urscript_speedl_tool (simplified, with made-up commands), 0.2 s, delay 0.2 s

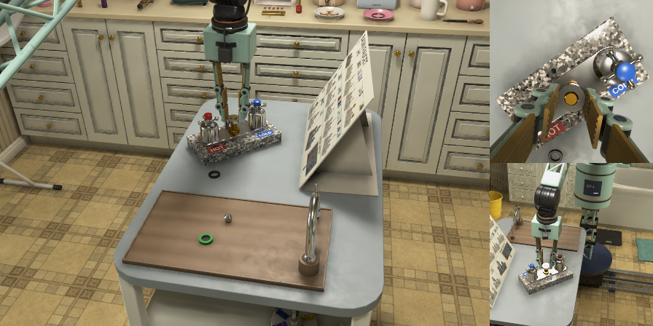R -49 662 1221, 0 100 0, 97 0 -24, 36. Base. Camera 765, -1 56 83, 100 3 0

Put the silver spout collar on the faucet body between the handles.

speedl(in_tool([0.000, 0.000, 0.026, -0.03, 0.02, 0.00]), a=5)
rq_move(255)
set_base([0.000, 0.000, 0.00])
